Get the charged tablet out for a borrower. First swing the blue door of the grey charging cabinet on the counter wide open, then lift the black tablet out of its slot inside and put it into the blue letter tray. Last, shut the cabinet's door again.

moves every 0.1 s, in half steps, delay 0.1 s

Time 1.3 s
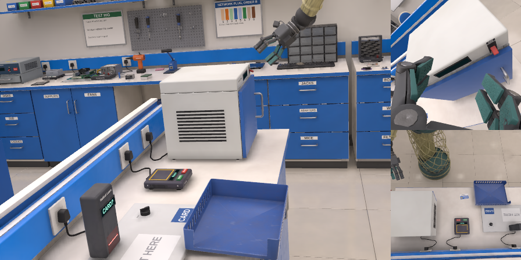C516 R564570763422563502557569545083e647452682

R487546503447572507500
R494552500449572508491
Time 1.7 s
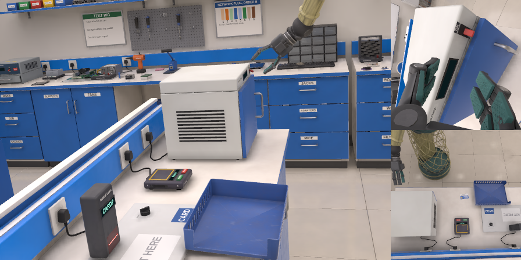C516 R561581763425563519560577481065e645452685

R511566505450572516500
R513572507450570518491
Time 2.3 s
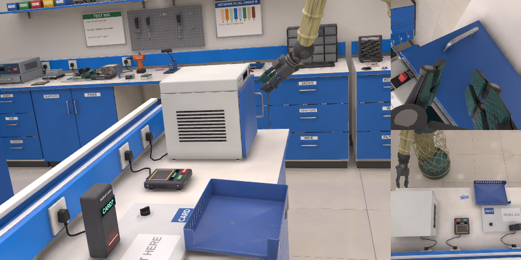C516 R566605767435566538499549413046e631461692

R538572538451566529500
R543564540455560530500
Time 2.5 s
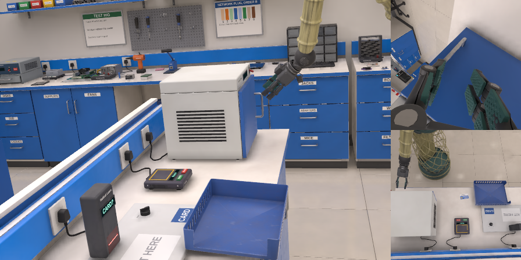C516 R570613771439567542470530409046e624464701

R544550532463548526500
R532532519475532518500
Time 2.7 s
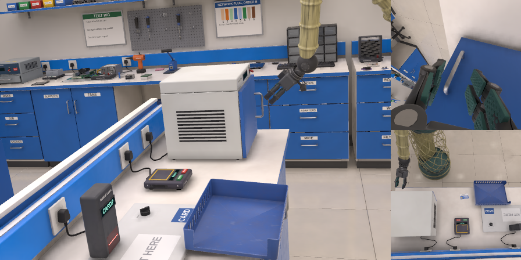C516 R575621775441568545445508417046e619466721

R520516509487518509500
R510506502495508503500
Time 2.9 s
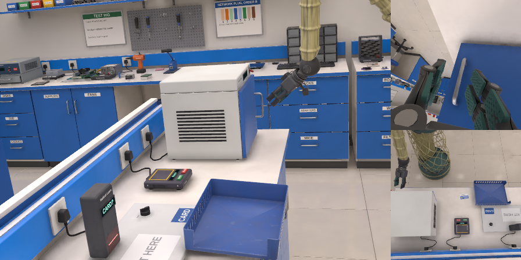C516 R577624777442568545439501421046e618467726

hold
hold
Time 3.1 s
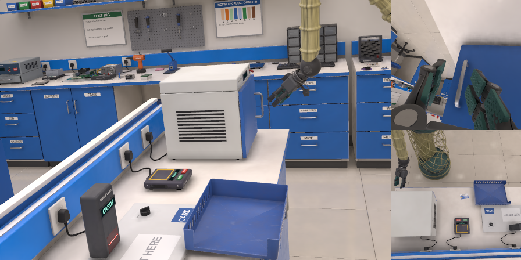C516 R578624776443568545438500422046e618467727

hold
R498500500500498500494
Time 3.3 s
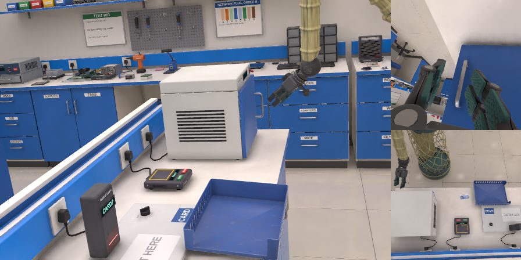C516 R578624777443568545438500422046e618467727

R483508504
R466518512500500500489
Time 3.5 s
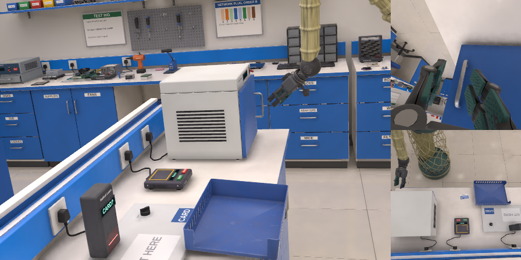C516 R576624777442568545439500421040e617468728

R452526517
R448528518500500500496
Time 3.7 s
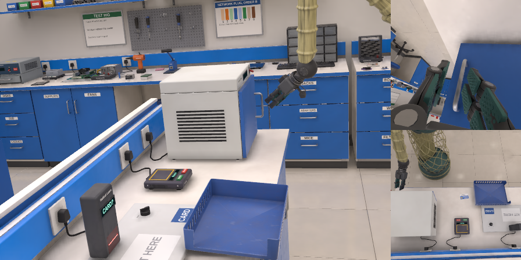C516 R573626778442568545438500421034e616469728

R454524517
R465518514500500500470
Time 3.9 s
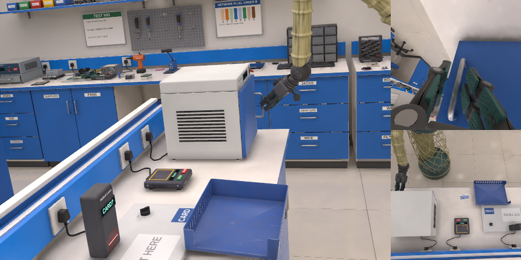C516 R567630780442568545438500421030e613473729

R482508506
R494500500
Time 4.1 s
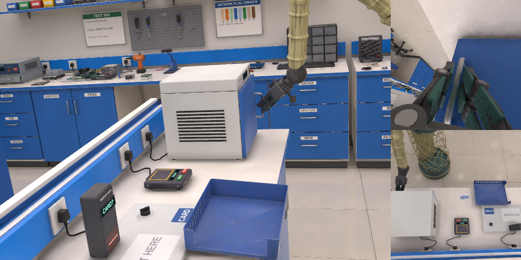C516 R563631781443568545438500421010e611476729

hold
R502498500
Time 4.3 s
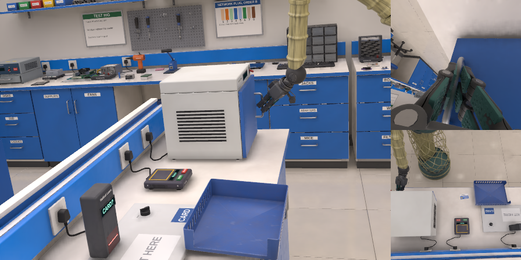C516 R563631781443568545438500421010e611476730

R516498494500506500500
R537498485500514500500
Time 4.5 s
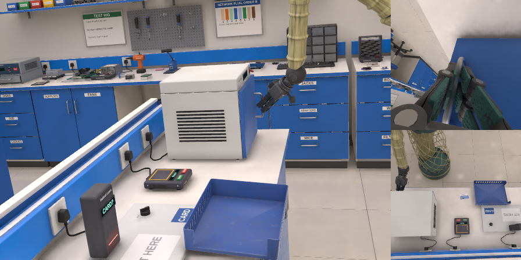C516 R563631781443568545438500422010e611476730

R563498471500522498500
R579498458500528498500
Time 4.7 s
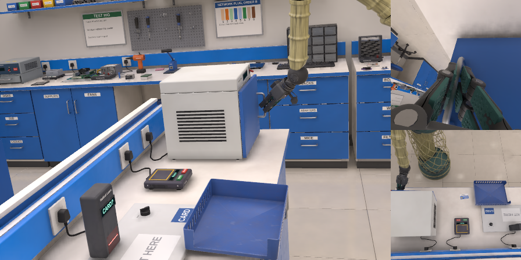C516 R567632780445568549433499426010e611476726

R587496444499534498500
R592496433498538500500
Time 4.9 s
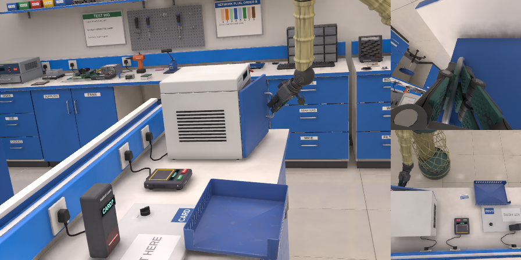C516 R576632775452568555424500435010e611476717

R590496422498538500500
R586496415498538500500
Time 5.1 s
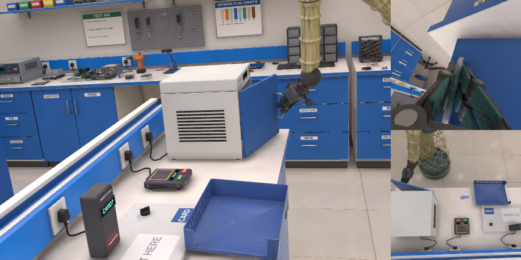C516 R586632767462569561415500447010e612477703

R576496414498534500500
R565494413498530500500
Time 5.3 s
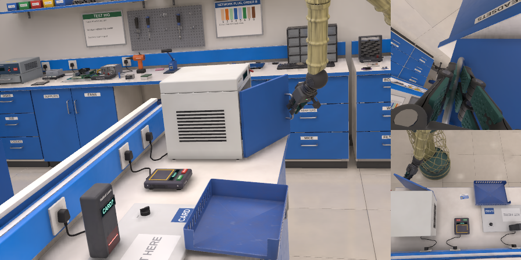C516 R595632758471570566408500460010e616478686

R555496415498526501500e563500392
R548496415498524501500e539474475
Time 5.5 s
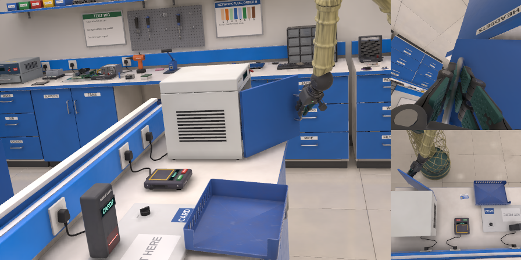C516 R602632749479570568404501470010e623480670

R543496414496524499500e521458524
R538498407496524499500e514458535
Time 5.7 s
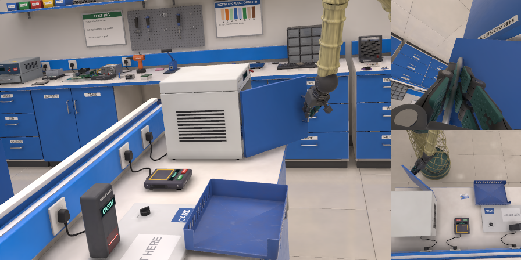C516 R608632738487570570402500482010e628477667

R535498393496524499500e511468532
R530500384496522499500e504478526
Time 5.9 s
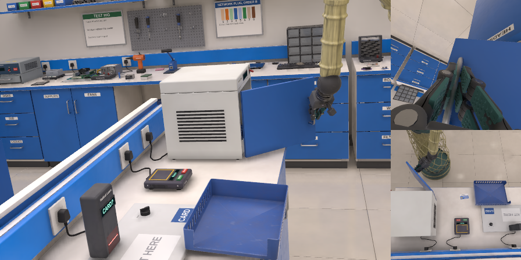C516 R611632726494570571400500491010e629474669

R519500383494520499500e501486519
R509502383494516500500e499494510
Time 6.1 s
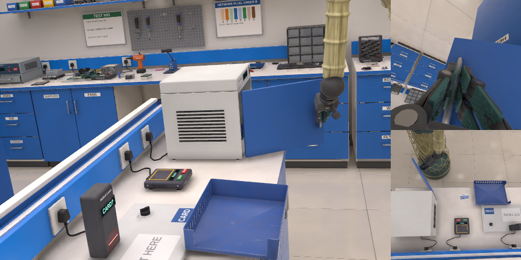C516 R614631713500571570400500499009e629472671

R501502383496510501500e498502501
R489504382496506499500e498508491
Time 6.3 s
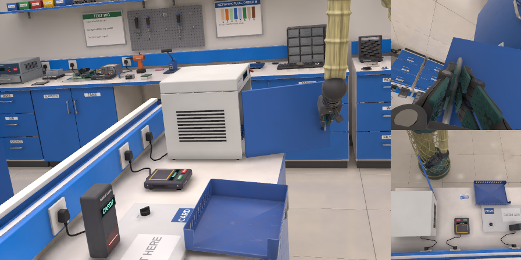C516 R614631704502572570400500503009e629472671

R481504382494504499500e498514483
R470506383494498500500
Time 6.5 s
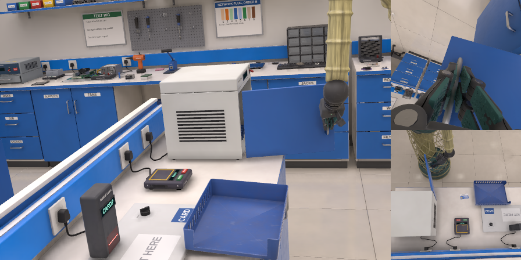C516 R612631687505572569400500507009e629474668

R462506389494492500500
R456508398494488499500
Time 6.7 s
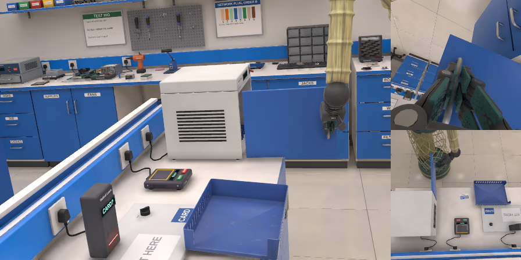C516 R610631678504573569400500505009e629475667

R454508412496488499500e498522475
R462508437496488499500
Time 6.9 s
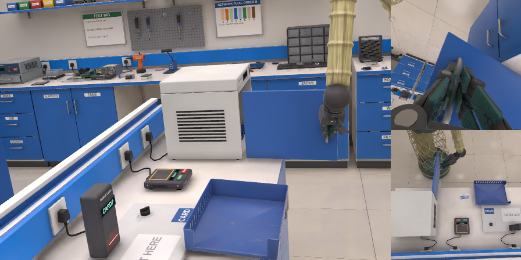C516 R605631667501573569400500502010e629477664

R473508460494490499500
R486508484
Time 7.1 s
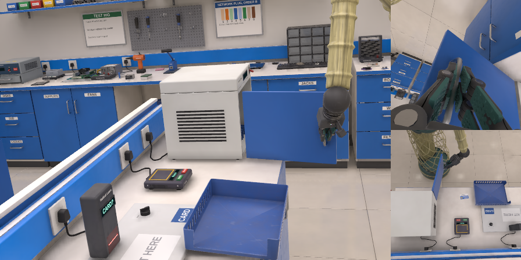C516 R602630660498573568400499498009e630480660

hold
hold
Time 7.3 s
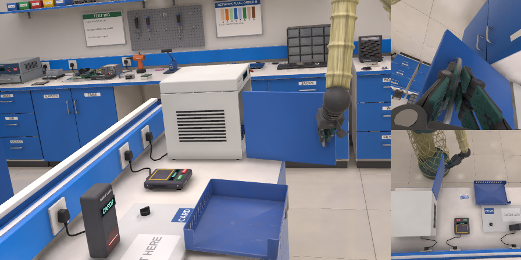C516 R601630660497574568400499497009e630480660

R497508503497498497517
hold
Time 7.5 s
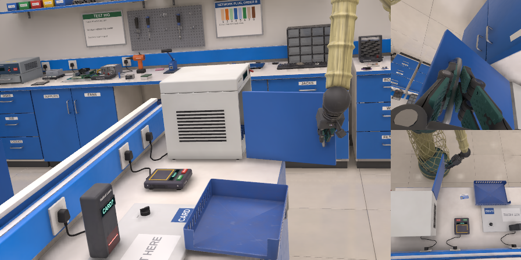C516 R601630659497574568400499497009e630480660

hold
R500500500
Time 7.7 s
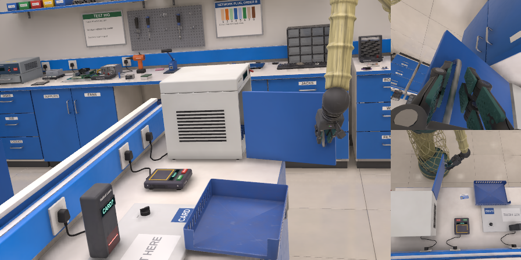C516 R601632660498574567400500497027e629480661

R501496494
R501494480
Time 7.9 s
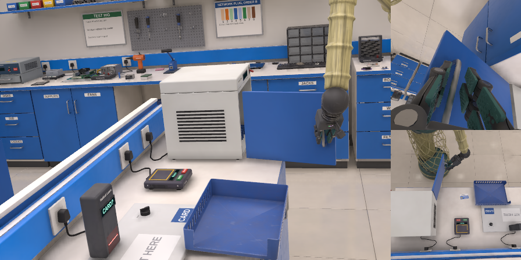C516 R601631660498574567400500497026e629480661

R502494461
R500490444499496504500e521500472
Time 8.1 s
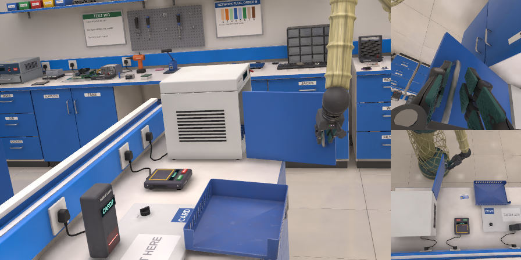C516 R601631657498575567400500497026e629480661

R493482438496490509500
R475458461489476520500
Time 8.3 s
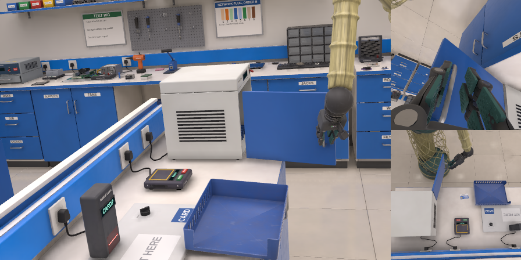C516 R600629649493575566400497493026e633480657

R453436490485464527500
R444414519486460523500e582412519
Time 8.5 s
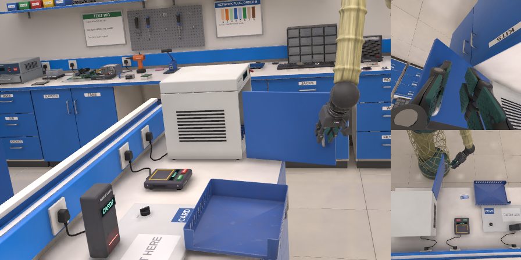C516 R597624647482577561402489484026e636476656

R446402534492462515503e572414541
R453400548503470505500e548424564
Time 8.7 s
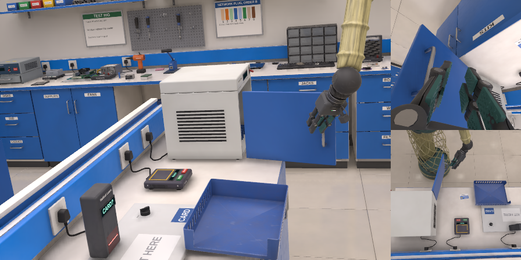C516 R590611651464577553408480467028e649462661

R460406560512476495500e523438578
R461410571516482487500e509448585
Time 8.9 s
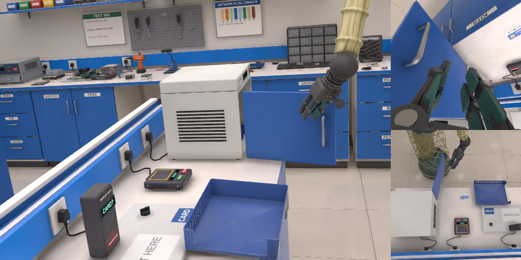C516 R585601657460576552411482458029e651455670

R464416576520484487500
R469424583522482487500
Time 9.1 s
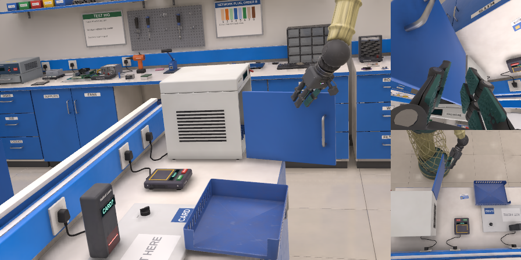C516 R582594663461575554413488453029e652452675

R470432592524480488500
R474450603523478489503e515472555
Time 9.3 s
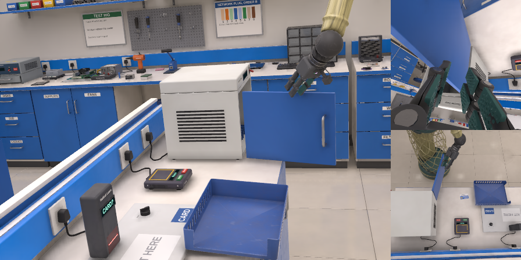C516 R578586672460572557416496446029e652448684

R478472612522478493500e517480539
R481494615519474497500e509486529
